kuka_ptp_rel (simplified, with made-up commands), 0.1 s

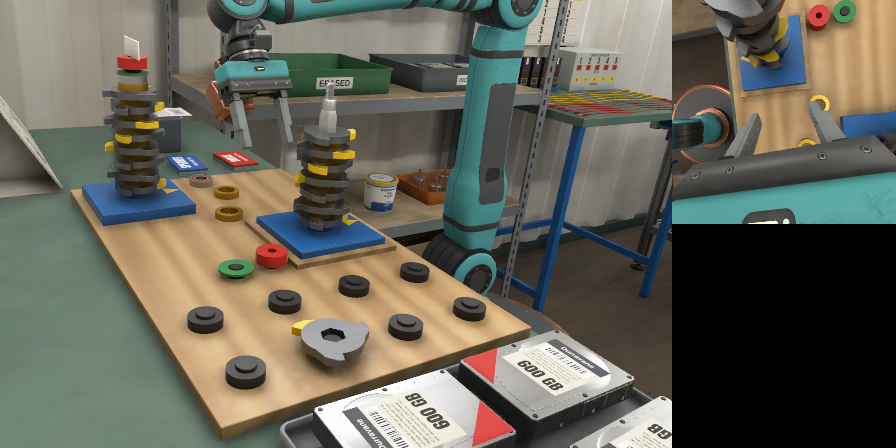R joints -7 -5 103 27 87 77, 576 160 996, -14 44 -89, 96 29 0, 66. Camera 833 1106 1255, -35 -86 -38, -93 35 8

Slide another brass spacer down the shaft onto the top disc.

PTP_REL {A1 1.65, A2 1.20, A3 0.01, A4 -0.19, A5 0.11, A6 -2.86}
GRIP(56.6)
